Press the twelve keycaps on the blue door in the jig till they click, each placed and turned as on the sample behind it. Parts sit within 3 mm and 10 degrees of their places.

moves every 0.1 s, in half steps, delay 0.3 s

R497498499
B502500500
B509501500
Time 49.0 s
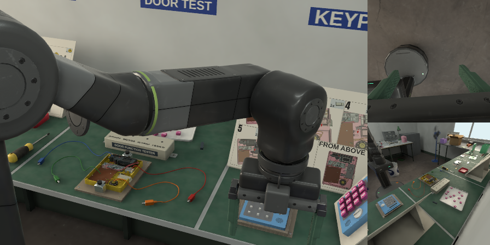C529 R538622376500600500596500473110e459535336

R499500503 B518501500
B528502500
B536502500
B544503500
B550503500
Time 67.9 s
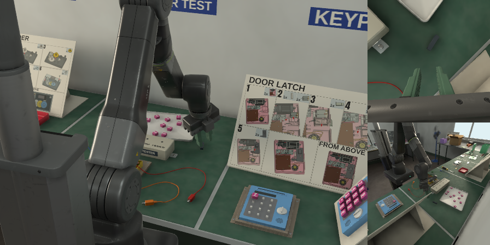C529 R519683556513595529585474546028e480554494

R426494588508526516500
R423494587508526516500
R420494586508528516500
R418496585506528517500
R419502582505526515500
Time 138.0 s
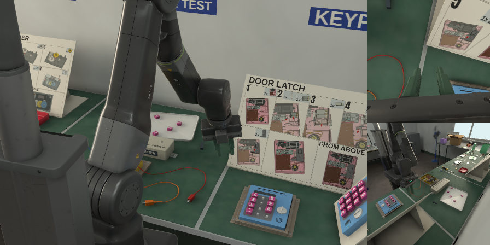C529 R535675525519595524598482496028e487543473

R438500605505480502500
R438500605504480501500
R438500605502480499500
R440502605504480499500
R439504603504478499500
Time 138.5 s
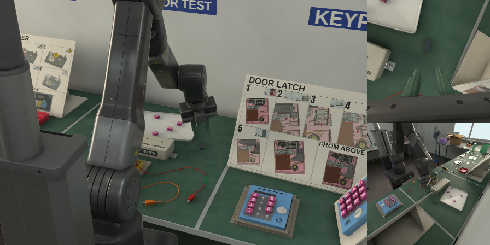C529 R516675557513595530597482517028e478549487

R439504603504478499500
R438506605504480501500
R437510603503480503500
R437512601503478508500
R436516600501476515500
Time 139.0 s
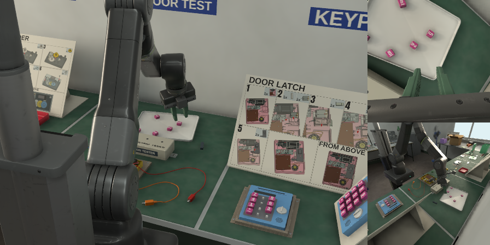C529 R500676583509594533592480533028e472556499

R439522596499476520500
R446530581499480522500
R458536560499482522500
R475530532500486517500
R491522512500492513500
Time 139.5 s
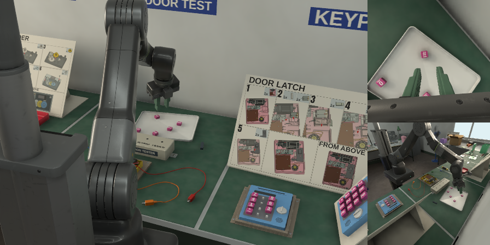C529 R482683613488594533584492553028e468576518

R498510501
R501502497499500503500
R501498497
hold
hold
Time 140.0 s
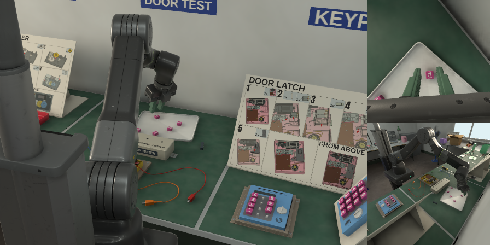C529 R478688618477592531581500559028e470584523

hold
R503498497
hold
R503498497
hold
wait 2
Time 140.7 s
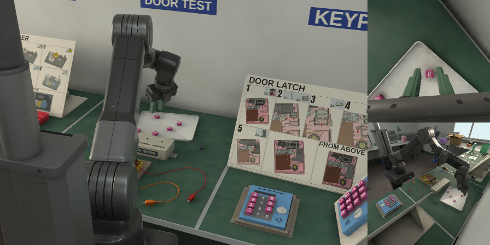C529 R478688617477592531581500559028e470584523

R499512498
R499524498
R499522498
R500512500
R500504500
hold
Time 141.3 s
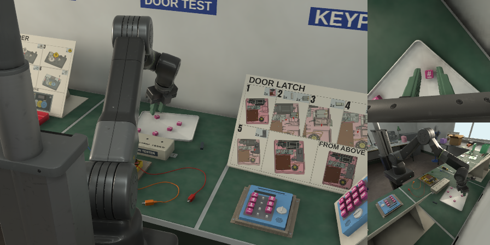C529 R478692617477592531581500559028e470586524

R499498498502500499472
hold
hold
R501498497
R501496497
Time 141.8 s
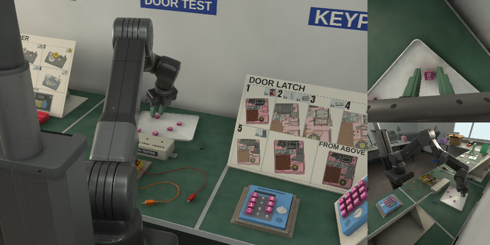C529 R478693618478592531581500559028e470586524

R501490497
R501480497
R499468498
R499462498
R499474498
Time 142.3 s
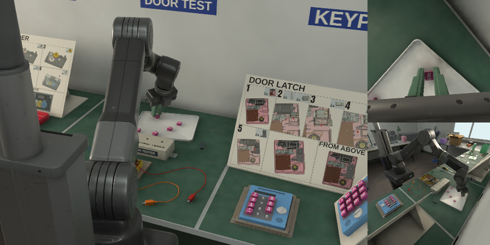C529 R478692617478592531581500559016e470585524

hold
hold
hold
hold
R504486494501502496500
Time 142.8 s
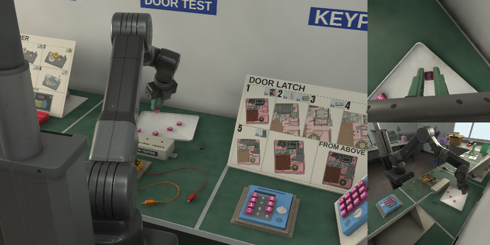C529 R478686617478592531581500559016e470582522

R512472485501506491500
R524462461502512487500
R538458435502518482500
R554462413501520480500
R562470399501522480500
R563478392500524483500
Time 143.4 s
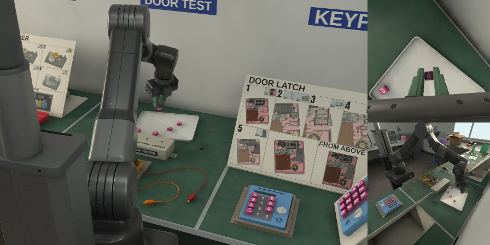C529 R484679610489593534585491552016e469572515

R563482390498522488500
R562488388496522495500
R562490388496522499500
R562492388496520501500
R560494389496520501500
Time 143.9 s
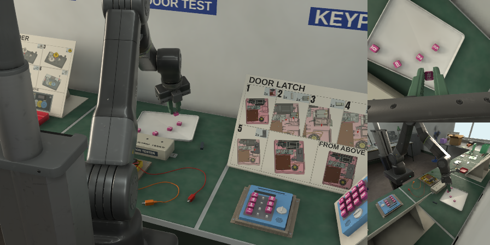C529 R500673581508594534592480533016e471555497

R559494387496520501500
R559496387496520499500
R560498389497520499500
R560498389497520499500
R560500389496522499500
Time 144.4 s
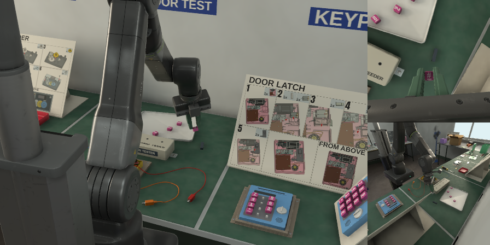C529 R515671554512595530597482517016e477547485

R560500389496522499500
R560502389496520499500
R559504387495520498500
R560504389497522497500
R560504389497522497500
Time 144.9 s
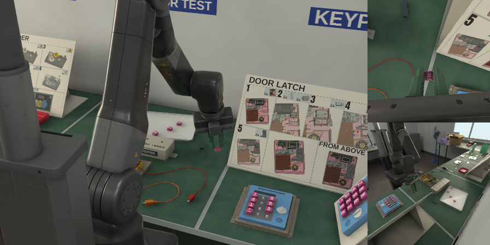C529 R533672520518595524598483497016e484541469

R560506389499520498500
R561510391503520501500
R558516394508518505500
R553522400514516510500
R544530416517514513500
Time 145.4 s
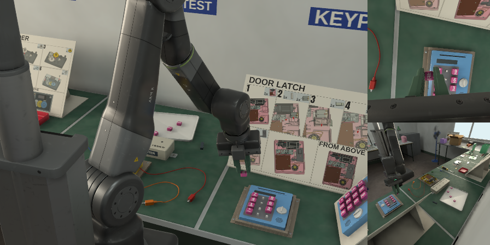C529 R548673493522595520596482480016e489539460

R533534439520510514500
R519532465517506511500
R508524487513504508500
R499512498
R498502501
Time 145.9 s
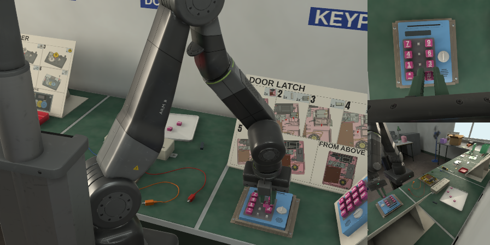C529 R560681471515594532594496466016e505542450

hold
hold
hold
hold
R496500501
hold
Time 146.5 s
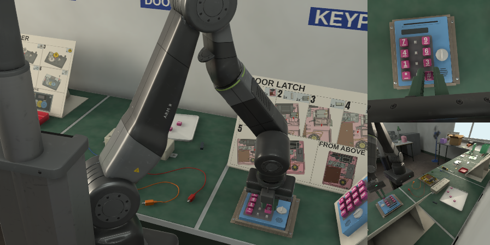C529 R561683470513592536594500465016e511545448

R496500501
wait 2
R498510501
R496520501
R498520501
R498512501
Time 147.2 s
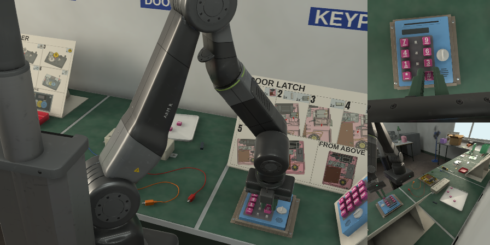C529 R560684471513592536594500465016e512545449

R498508501
R498508501
hold
R498502501
hold
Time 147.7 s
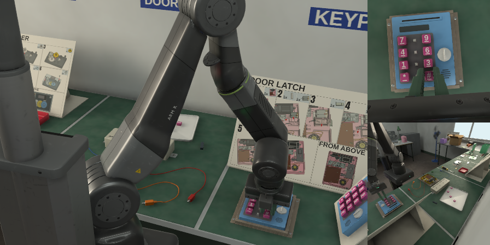C529 R560688471513592536594500465016e515547450

hold
R498506501
R498510501
R498512501
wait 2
R498504501
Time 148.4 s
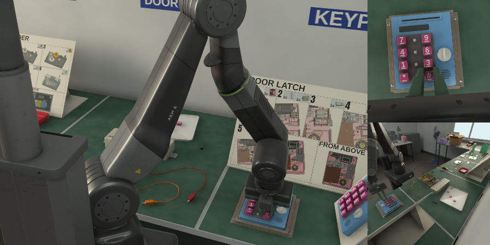C529 R560688471514592536594500465016e516547450

R498500501501500502510
R498500501500500500506
hold
hold
hold
hold
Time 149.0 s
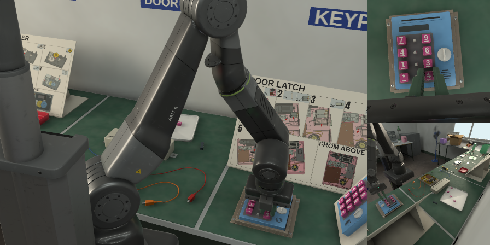C529 R560688471513592536594500465016e516548450

R497496499
R497488499
R493476505
R477462532496504499500
R460456559493508498506
